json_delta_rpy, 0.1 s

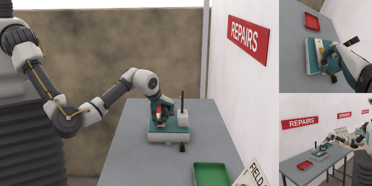R 494 -359 85, 0 0 -100, 94 35 0, 36, tips 15 21 125, 24 72 126, 7 72 125, -10 40 66, -22 39 59. Base. Camera -153 -1356 591, 46 83 -31, 87 -49 -2

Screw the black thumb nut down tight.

{"arm": {"grip": 0.23, "thumb": {"thumb_x": 0.5, "thumb_y": 11.9, "thumb_z": 0.0}, "index": {"index_x": 0.0, "index_y": -13.0, "index_z": 0.0}, "middle": {"middle_x": 0.0, "middle_y": -12.0, "middle_z": 0.0}}}
